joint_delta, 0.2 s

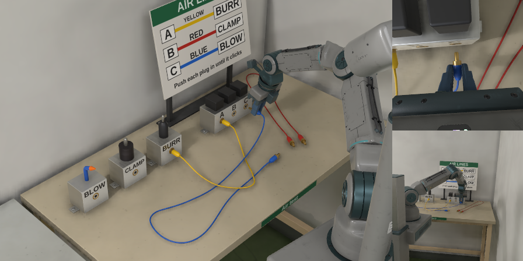R joints 43 63 41 70 -38 44 -10, 720 -236 898, 30 5 -95, 15 -99 0, 15. Torso joints 558. Base. Camera -625 1025 2147, 65 -48 -59, -60 -80 0

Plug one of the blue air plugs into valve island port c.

R488509498477501508499485 B500500500
